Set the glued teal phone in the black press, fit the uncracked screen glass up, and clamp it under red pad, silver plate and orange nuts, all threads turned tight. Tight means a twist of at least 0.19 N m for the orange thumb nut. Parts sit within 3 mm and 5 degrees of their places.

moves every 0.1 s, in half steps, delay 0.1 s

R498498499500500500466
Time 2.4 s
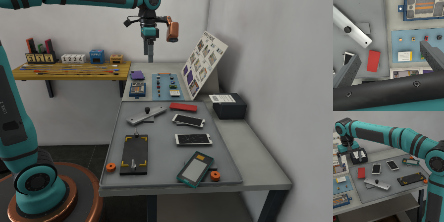C530 R482563484500600500477500597110

R500500490
R505504475
R512510448501496496500
R519518417504492493500
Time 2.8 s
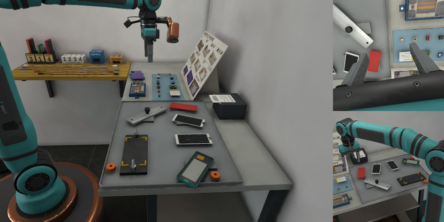C530 R482563483500600500477500597076

R525524394505486488500
R528528381504482485500
R529530376504480483500
R529532376505480481500
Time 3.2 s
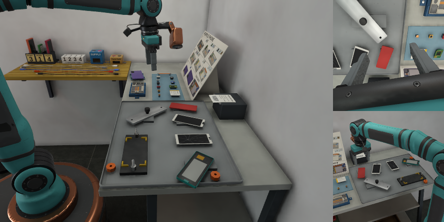C530 R486567467505600502470499595076

R530532375507480482500
R529532376506480484500
R532532376506480484500
R531532378506482484500
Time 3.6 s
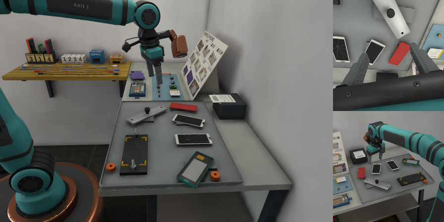C530 R492574442516598508457499590076

R532532376507482485500
R531532378506482487500
R532532379506482487500
R532534379506482487500
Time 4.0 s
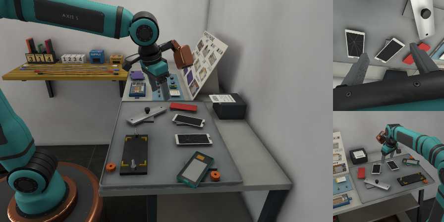C530 R498580421522596515447499585076

R532534379509482486500
R531534378509482486500
R531536378509482486500
R532536379509482486500
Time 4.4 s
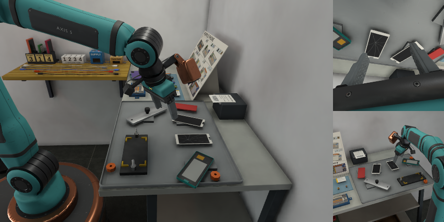C530 R503585403527594522439499579076

R534536380510482488500
R532536382510480488500
R531536383513478487500
R533538385514476486500
